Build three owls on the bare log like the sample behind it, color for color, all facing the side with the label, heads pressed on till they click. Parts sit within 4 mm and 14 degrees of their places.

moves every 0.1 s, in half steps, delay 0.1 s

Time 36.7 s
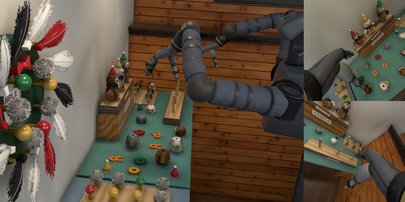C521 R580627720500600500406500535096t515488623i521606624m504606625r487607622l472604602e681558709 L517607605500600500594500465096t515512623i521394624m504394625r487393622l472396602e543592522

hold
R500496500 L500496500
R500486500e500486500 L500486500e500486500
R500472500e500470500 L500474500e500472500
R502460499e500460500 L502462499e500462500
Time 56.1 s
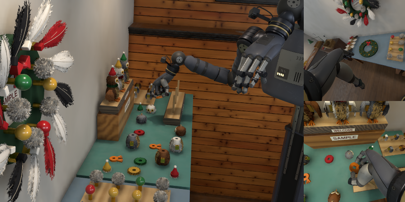C521 R519658670499586449428535560019t517522607i517569608m506544567r490541560l479540554e613632678 L569570476500600500579500561096t515512623i521394624m504394625r487393622l472396602e654555456

R542480535514570507500i501494498r500501498l500501498
R545484530520572508500m500501498r500501498
R546488526524572507500t500503498m500500498r500501498
R547496519529568504500l500500499
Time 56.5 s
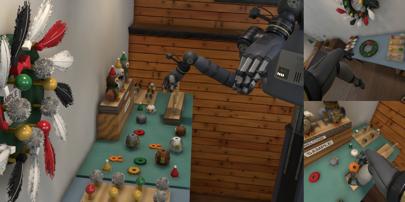C521 R527654678470590468468522592019t517523607i517569608m506545565r490543557l478541552e623637671 L569570476500600500579500561096t515512623i521394624m504394625r487393622l472396602e654555456

R547504513531566500500
R540512508528554498500
R527520503520536498500
R515518501512520498500
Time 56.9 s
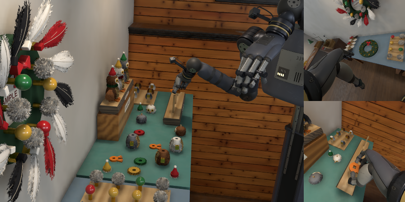C521 R536655683462592503511502599019t517523607i517569608m506545563r490543556l478541551e626642662 L569570476500600500579500561096t515512623i521394624m504394625r487393622l472396602e654555456

R506510501t499502499i500496499
Rt499501499i500497499m500500502r500499502l501500501
Rm500500503l501499502
Rr500499503l501499503
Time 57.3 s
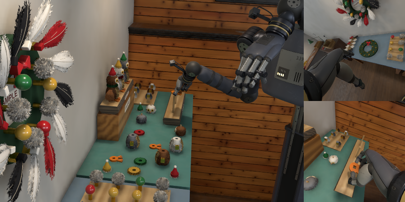C521 R537657683463593508517498598019t517523607i517569608m506544565r490542557l478541552e626644660 L569570476500600500579500561096t515512623i521394624m504394625r487393622l472396602e654555456

R500504498t500501499m500499502
R500508500e505498503
R500510500500500502500e507498503
R500510500
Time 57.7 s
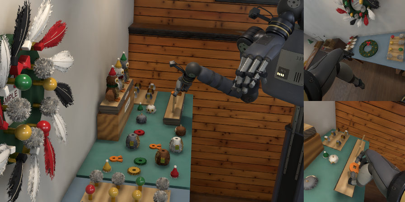C521 R537658683463593508517498599019t517523606i517569608m506544567r490542560l479540554e626643660 L569571476500600500579500561096t515512623i521394624m504394625r487393622l472396602e654555456

R500510500
R500508500
R500508500
R500510500
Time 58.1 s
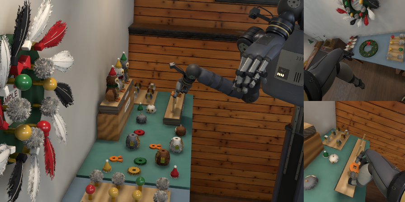C521 R537660683462592508517498599019t517523606i517569608m506543567r490542560l479540554e627643660 L569570476500600500579500561096t515512623i521394624m504394625r487393622l472396602e654555456

R500510500
R500510500
hold
R500502500
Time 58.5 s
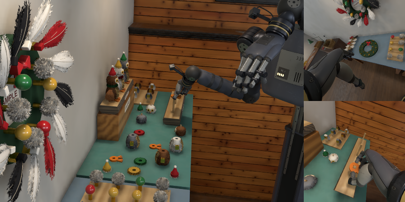C521 R537663683462592508517498599019t517523606i517569608m506543567r490542560l479540554e628644659 L569570476500600500579500561096t515512623i521394624m504394625r487393622l472396602e654555456

hold
hold
R500502500
R502512500
R502524500
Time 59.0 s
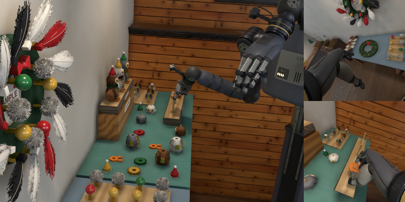C521 R537663683462592508517498599019t517523606i517569608m506543567r490542560l479540554e629644658 L569570476500600500579500561096t515512623i521394624m504394625r487393622l472396602e654555456

R500532500e509498496
R500534500e510492510
R500536500e511484524
R500536502e508482529
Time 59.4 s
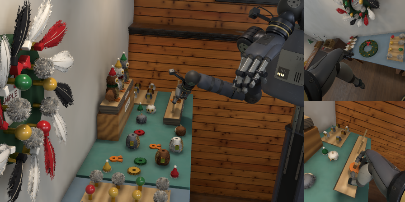C521 R537670683462592508517498599019t517523606i517569608m506543567r490542560l479540554e631642660 L569571476500600500579500561096t515512623i521394624m504394625r487393622l472396602e654555456

R500534500e505482527
R500534500498500500500e504488518
R500534500e501490516
R500534500e500488520
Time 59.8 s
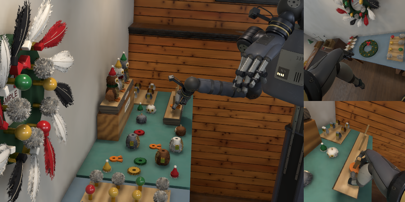C521 R537677683462592508517499599019t517523606i517569608m506543567r490542560l479540554e631640664 L569570476500600500579500561096t515512623i521394624m504394625r487393622l472396602e654555456

R500532500e498492513
R500528500
R500516500
hold
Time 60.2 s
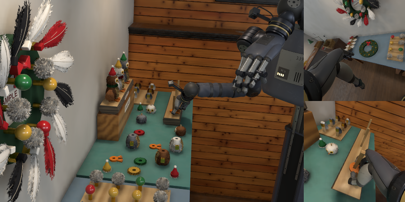C521 R537684683462592508517499599019t517523606i517569608m506543567r490542560l479540554e631638666 L569570476500600500579500561096t515512623i521394624m504394625r487393622l472396602e654555456

hold
R500502500
Rt500501500i500497500m500500501
R500500500t500501500i500499500m500500501
R500498500t500499500i500501500m500500499
Rt500497500i500502500m500500499
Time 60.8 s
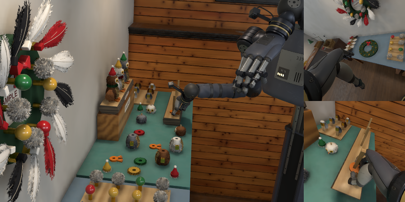C521 R537685683462592507517499599019t517523607i517570608m506543568r490542560l479540554e631639666 L569570476500600500579500561096t515512623i521394624m504394625r487393622l472396602e654555456

Rt499496500i499503500
Rt499496500i500504500
Ri499505500m500500503r500500502l500500502
Ri500503499m500500505r500500503
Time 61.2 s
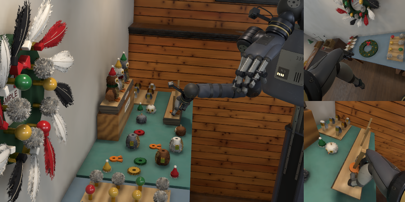C521 R537684683462592507517499599025t516518607i516573608m506543567r490542560l479540554e631639666 L569570476500600500579500561096t515512623i521394624m504394625r487393622l472396602e654555456

R500494500t500499500i500503499m500500506
R500482500r500500502l500500502
R500462500r500500502
R500432500m500500501l500500502e494488520
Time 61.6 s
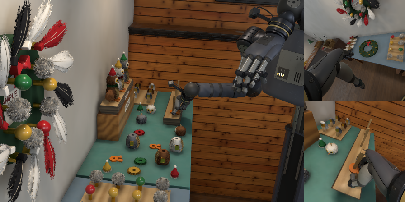C521 R537683683462592507517499599028t516517607i516577607m506543573r490542563l479540557e631638666 L569570476500600500579500561096t515512623i521394624m504394625r487393622l472396602e654555456

R500410498r500499501e487486527
R498402492r500499501e478490525
R491410477500498500500l500499501e467496519
R482434451500494500500r500499501e453504509
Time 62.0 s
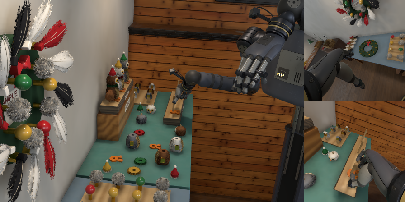C521 R537665682462592507517499599028t516517607i516578607m506543574r490541565l478540559e629636670 L569571476500600500579500561096t515512623i521394624m504394625r487393622l472396602e654555456

R473462426502490500500e442514497
R467492405502488500500e436520486
R463514395500488498500l501500500e436524476
R463528395500486498500e440526467
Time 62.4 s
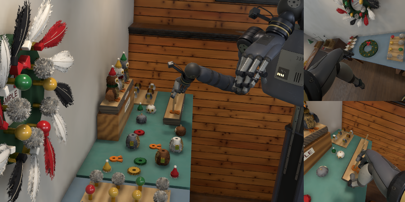C521 R532656667462592506510498599028t516517607i516578607m506543574r490540566l478539559e617639670 L569570476500600500579500561096t515512623i521394624m504394625r487393622l472396602e654555456

R465538397500486500500e448526461
R466544399498486500500e453526456
R466548401498488500500e455524450
R466550401500488500500
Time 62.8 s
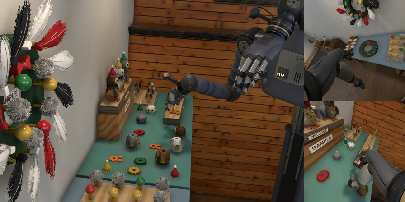C521 R524663644462592502501498600028t516517607i516578607m506543574r490540566l479539559e605644662 L569571476500600500579500561096t515512623i521394624m504394625r487393622l472396602e654555456

R468554402500486500500
R469558404498488500500
R469558406500488498500e468516441
R470558410500488498500e468512443
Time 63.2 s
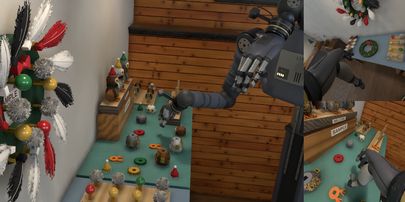C521 R516677620462593499491498600028t516517607i516578607m506543574r490540566l479539559e595650645 L569570476500600500579500561096t515512623i521394624m504394625r487393622l472396602e654555456

R475554423498490500500e477508447
R481544445498492500500
R489528465
R497514484
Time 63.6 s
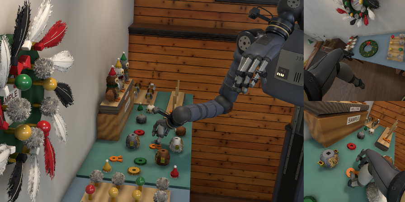C521 R511687606463593497484497599028t516517607i516578607m506543574r490540566l479539559e591651638 L569571476500600500579500561096t515512623i521394624m504394625r487393622l472396602e654555456

R500504498500498500500
hold
hold
R500518502
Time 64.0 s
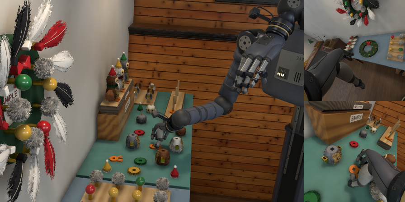C521 R510689604463593496483497599028t516517607i516578607m506543574r490540566l479539559e591651636 L569570476500600500579500561096t515512623i521394624m504394625r487393622l472396602e654555456

R503536504
R503532504
R500516502
R500506500
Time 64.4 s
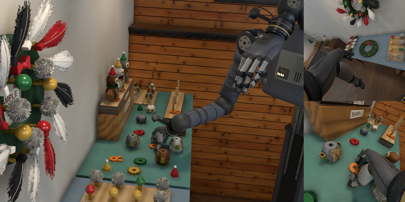C521 R511694604463593496483497599028t516517607i516578607m506543574r490540566l479539559e592652636 L569571476500600500579500561096t515512623i521394624m504394625r487393622l472396602e654555456

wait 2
Rt499499500
Rt500504500i500496500
Rt500505500i500495500
Ri500495500
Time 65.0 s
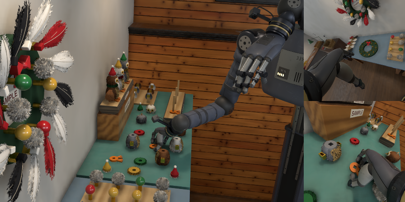C521 R511694604463593496483498599027t516517607i516577607m506543574r490540566l479539559e592652636 L569570476500600500579500561096t515512623i521394624m504394625r487393622l472396602e654555456

Ri501495500
Rt500502500i501495500
Rt500502500i501495500
Rt499498500i499500500
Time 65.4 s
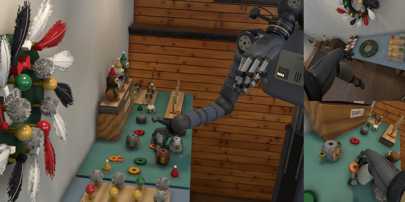C521 R511695604463593496483498599020t517521606i517570607m506543574r490540566l479539559e592652636 L569570476500600500579500561096t515512623i521394624m504394625r487393622l472396602e654555456

Rt499501499i500499499m500500499
Rt499503499i500497498m500500497r500500497l500500497
R500504500
Rt500504500i501495500m500500497r500500497
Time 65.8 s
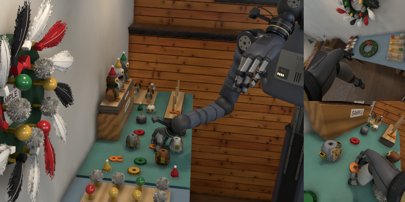C521 R511695604463593496483498599019t517522606i517569607m506543572r490540564l479539558e592652636 L569570476500600500579500561096t515512623i521394624m504394625r487393622l472396602e654555456

Ri501495499m500500497r500500497l501501498
Rm500500497l501501498
Rm500500497r500500497l501501498
R500504502m500500497r500500497l500500498
